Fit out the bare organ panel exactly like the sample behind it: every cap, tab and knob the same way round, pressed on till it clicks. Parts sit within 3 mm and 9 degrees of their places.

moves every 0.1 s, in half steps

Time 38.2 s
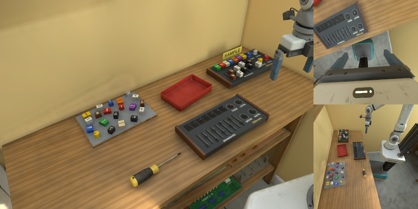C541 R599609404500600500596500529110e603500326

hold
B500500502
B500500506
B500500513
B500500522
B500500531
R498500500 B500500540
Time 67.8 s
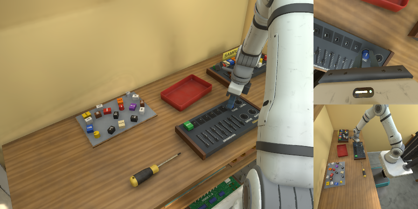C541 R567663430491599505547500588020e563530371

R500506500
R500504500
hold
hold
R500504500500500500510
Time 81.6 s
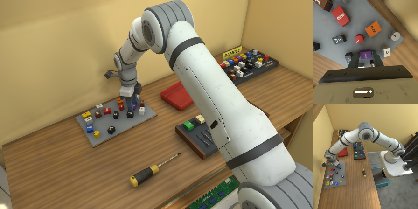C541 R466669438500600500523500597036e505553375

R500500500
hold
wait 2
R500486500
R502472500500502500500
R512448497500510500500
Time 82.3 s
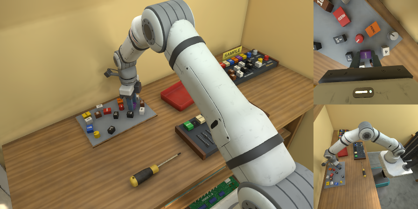C541 R466667438500600500523500597031e506551374

R527438494500520500500
R559442489500546500500
R592464482500570500500
R614484479498586500500
R620496480498592500500
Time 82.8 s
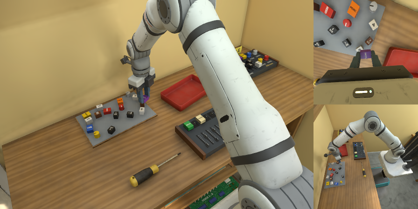C541 R483656435500600500563500578031e516538370

R622500479498594498500
R624500479500596498500
R624500479500596498500
R624500479500596500500
R622500479500594500500
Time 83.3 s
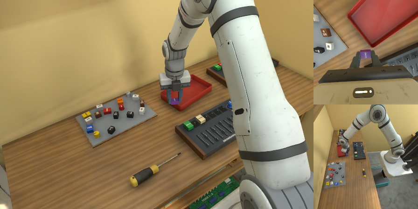C541 R513656430500600500600500506031e532529368

R622500477500594500500
R620500478500594498500
R618500480500592498500
R605500483500582500500
R589500485500568500500
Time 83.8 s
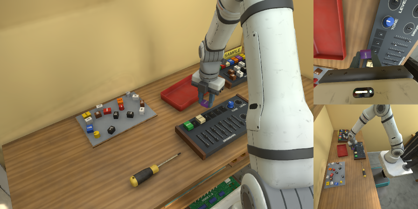C541 R543656424500600500575500434031e547524365

R563500488500548500500
R539498493500530498500
R518500496500514498500
R506500499500506500500
hold
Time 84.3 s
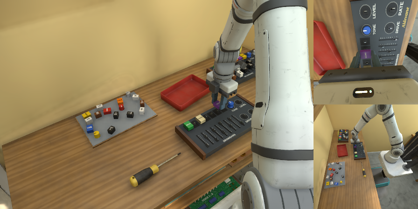C541 R552656423500600500556500417031e552523365

hold
hold
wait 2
R500506500
R500514498
R500520498
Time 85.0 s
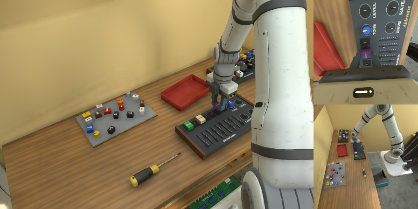C541 R552658422500600500555500417031e552524365

R500520500
R500518500
R500516500
R500512500
R500508500
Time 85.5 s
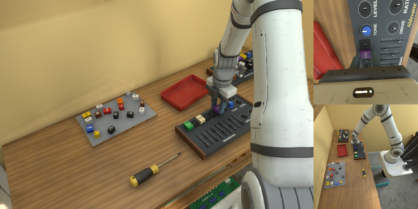C541 R552662422500600500555500417031e552526368

R500504500
R500502500
hold
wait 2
R500506500
R500514500
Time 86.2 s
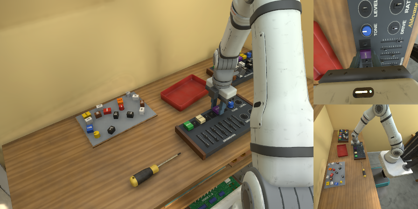C541 R552663423500600500555500417031e552527368

R500522500
R500530500
R500532500
R500530500
R500520500
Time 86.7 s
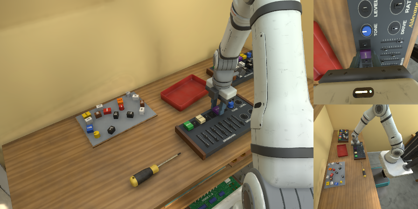C541 R552663423500600501555501417031e552527369

R500508500
R500504500
hold
hold
R500504500500500500510
R500504500500500500508
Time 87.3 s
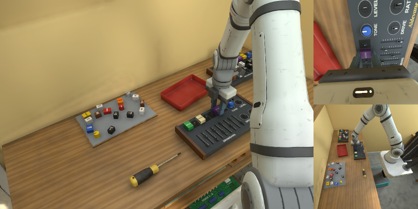C541 R552663423500600500555500417031e552527369

hold
hold
hold
hold
R500488500
R498476500
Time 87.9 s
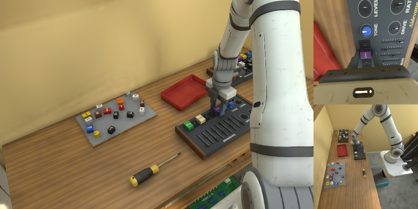C541 R552663423500600500556500417039e552527369

R488466501500496500500
R471468500500490500500
R437478502500478500500
R404490503500466500500
R380498502500458500500
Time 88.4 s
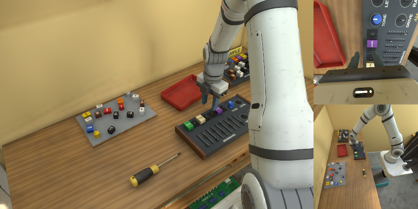C541 R541657423500600500566500425039e546524365

R372500504500456500500
R370500504500454500500
R370500504498454500500
R369500502498454502500
R370498504500454502500
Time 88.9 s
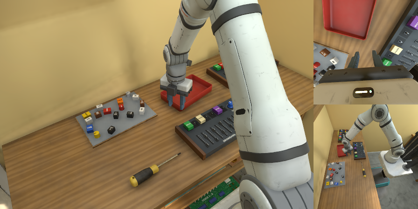C541 R509657424501600500590499456039e529527366

R369498502500454502500
R370498504500454500500
R370500504500454500500
R370500504500454502500
R369500502500454502500
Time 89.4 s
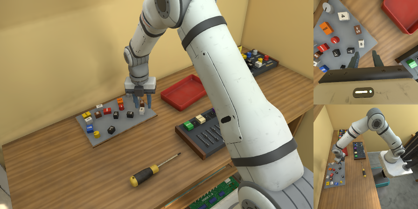C541 R476657425501600500600499495039e512535365

R369500502500454502500
R370500504500454500500
R370502504500454500500
R372510504500454502500
R374516503500454502500
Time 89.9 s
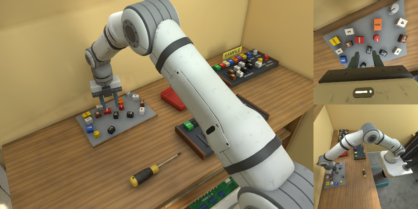C541 R443658426501600500594499535039e495549366

R382520503500458502500
R396520502500464500500
R421516503500472502500
R447512501500480502500
R472506502
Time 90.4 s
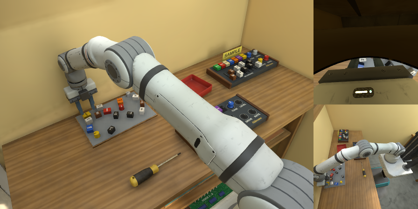C541 R420662427500600500580500560039e483569366

R488502501
hold
R500498500
R500498500500498500500
hold
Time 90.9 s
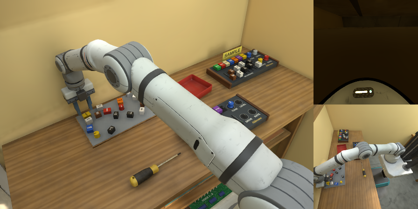C541 R418663427500600500579500562039e482571366

hold
R500510500
R498520500
R498528500
R500526500
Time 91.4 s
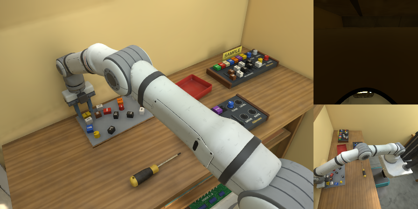C541 R418667427500600500578500562039e481574367

R502522500
R500514500
R500508500
hold
hold
R500498500500500500461
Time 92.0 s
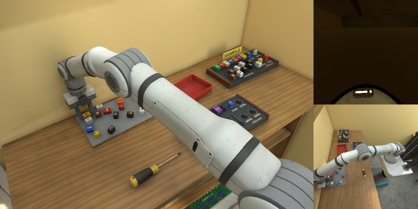C541 R418669427500600500578500562039e481576367

hold
R500500500
hold
hold
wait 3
R500488500
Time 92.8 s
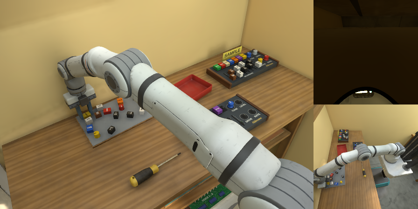C541 R418669427500600500578500562031e481576367

R502472500
R512448499500502500500
R530436497500508500500
R564442500500522500500
R594462500500532500500
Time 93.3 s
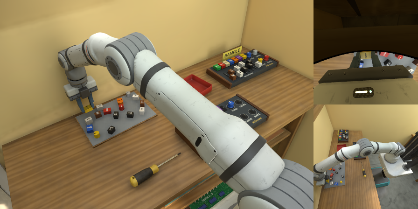C541 R424658427500600500582500557031e485563366

R617482501500540500500
R625494499500542500500
R629500498500544498500
R629500500500542498500
R629500500500542498500
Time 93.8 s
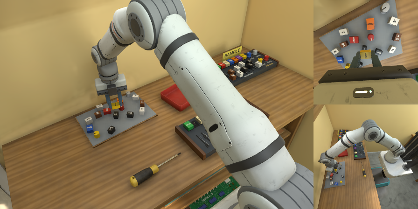C541 R454656427500600500597500524031e501543366

R627500501500544500500
R627500499500544500500
R627500501500544500500
R627500501500542498500
R627500501500542498500
